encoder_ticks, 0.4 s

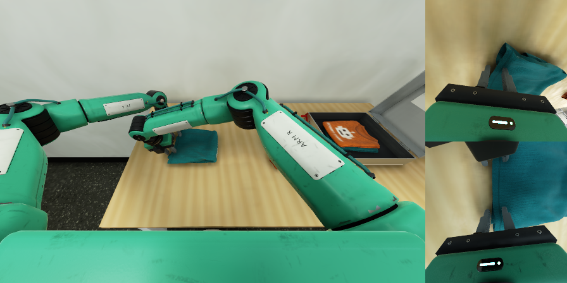R joints 91 -20 -113 68 87 -82 84, 532 204 29, 20 -23 -95, 6 -97 25, 27. L joints 86 38 -102 83 -75 70 43, 641 194 27, -12 -25 -96, 7 -97 25, 27. Torso joints 597. Base. Head 0 50. Camera 133 3 583, 64 0 -77, 0 -100 0
3088,1817,765,2816,3043,1114,3005,27,3024,2484,883,2987,1193,2843,2537,27,597,0,0,2048,2049,2618

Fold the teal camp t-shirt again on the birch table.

3085,1818,763,2817,3041,1116,3006,27,3021,2481,882,2986,1191,2840,2537,27,597,0,0,2048,2049,2618
